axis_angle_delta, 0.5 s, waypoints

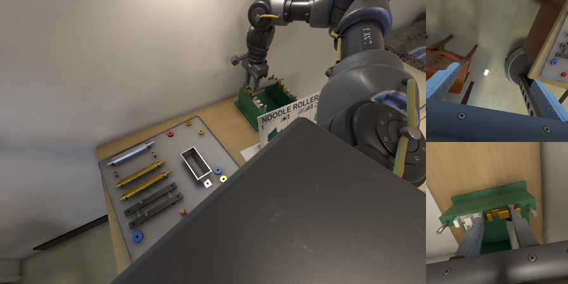R 463 -589 165, 0 -1 -100, 96 -26 0, 43. L 420 400 396, 0 0 -100, -17 -98 0, 110. Base. Head -42 56. Camera 103 -48 671, 42 -37 -83, -67 -74 0

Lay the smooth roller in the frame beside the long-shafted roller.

right position: 2.6 20.9 -0.1; rotation: 0.24 0.00 0.97 2.1; gripper: 4.6
left position: 0.0 0.0 0.0
base: 0.0 0.0 0.0
